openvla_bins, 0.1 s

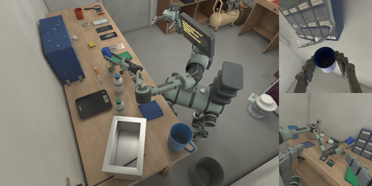R 145 -455 1129, -50 79 -35, -85 -39 34, 116. L -219 -262 1114, -87 -40 -30, -12 74 -66, 54. Camera 943, 0 -58 -82

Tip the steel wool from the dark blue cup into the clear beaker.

128 128 128 128 128 128 255 129 126 124 133 126 132 97
